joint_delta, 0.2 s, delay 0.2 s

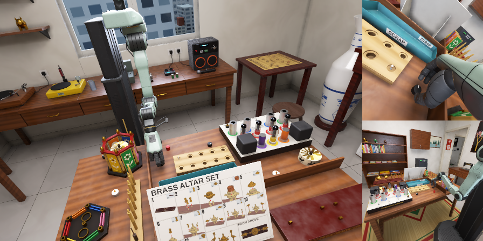R joints 84 7 108 0 -78 -1, 152 -526 45, 0 0 -100, 13 -99 0, 38, tips 20 28 148, 31 85 150, 8 85 150, -13 48 80. Torso joints 598. Base. Camera 312 -1303 818, -2 83 -56, 99 -5 -10

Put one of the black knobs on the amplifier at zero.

R503489474505540498485t501515497i500493499m500493499r500501497 B500500500
